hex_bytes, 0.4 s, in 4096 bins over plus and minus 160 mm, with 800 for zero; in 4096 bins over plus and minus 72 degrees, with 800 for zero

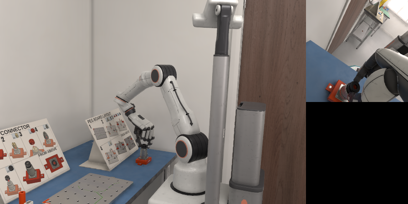R -35 510 1673, 1 100 2, 93 0 -37, 14, tips 21 41 176, 22 90 178, 10 62 92, -14 58 81, -31 58 74. Base. Camera 614, 0 15 99, 100 -3 0

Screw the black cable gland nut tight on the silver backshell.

7F57F88157FE7FDCACFFF80080080080080080080181A7F87F58167EC800800800800800800
